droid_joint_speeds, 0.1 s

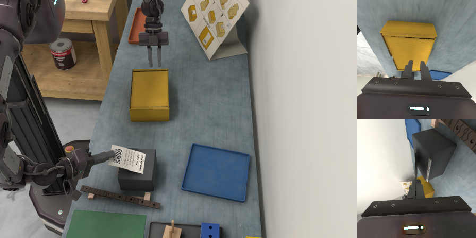R joints -7 79 -93 98 72 22 -18, 260 -335 119, 84 46 -28, -34 5 -94, 0. L joints 87 43 -122 107 -32 4 55, 416 62 139, 0 -50 -87, 100 -7 4, 20. Torso joints 881. Base. Camera 405 -955 1020, 7 64 -77, 100 -8 2

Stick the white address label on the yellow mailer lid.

[0.05, 0.49, 0.01, 0.85, -0.26, -0.06, -0.42, 1.00, 0.00, 0.00, 0.00, 0.00, 0.00, 0.00, 0.00, 0.82, -0.001, 0.000, 0.000, 0.00]
